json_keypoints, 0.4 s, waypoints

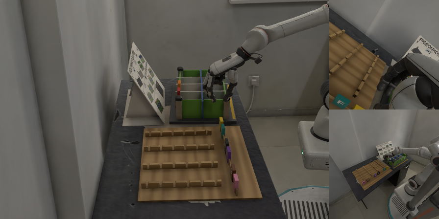R 534 46 163, 8 0 -100, 99 15 8, 29, tips 21 41 177, 34 91 178, 9 91 178, -14 57 94, -30 56 84. Base. Camera 462 1778 941, 16 -89 -43, -99 -16 -3
{"arm": {"points": [524.8, 45.2, 282.8, 510.1, 41.8, 161.3, 558.0, 49.3, 165.0], "thumb": [20.9, 41.5, 176.7], "index": [33.9, 91.4, 178.1], "middle": [8.6, 91.2, 177.7], "ring": [-13.9, 57.2, 93.7], "little": [-30.2, 55.8, 84.3]}, "base": [0.0, 0.0, 0.000]}

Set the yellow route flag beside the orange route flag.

{"arm": {"points": [517.3, 52.9, 214.5, 501.5, 50.4, 93.1, 549.3, 58.5, 96.5], "thumb": [21.0, 41.3, 176.8], "middle": [8.6, 91.7, 177.7], "ring": [-14.0, 56.9, 93.1], "little": [-30.0, 56.2, 83.6]}, "base": [-0.1, 0.0, 0.000]}
